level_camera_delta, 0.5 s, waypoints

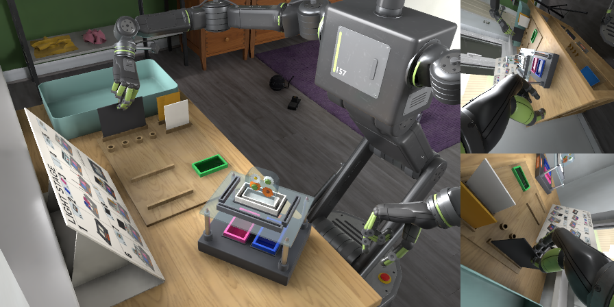R -322 665 1091, -41 89 -20, 51 4 -86, 0, tips 15 40 124, 23 53 126, 6 53 126, -10 41 57, -22 41 52. L 280 632 508, -39 86 -34, 65 0 -76, 12, tips 15 -27 124, 15 -66 125, 7 -43 74, -10 -40 66, -21 -39 60. Base. Camera 1567, 0 62 79, 100 -1 0

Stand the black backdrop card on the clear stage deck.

R520450480498500499501t502516494i498492497m499492496r499502499l500500500 L500500500500500500501t500500500i500500500m500500500r500500499l500500500 B500501500
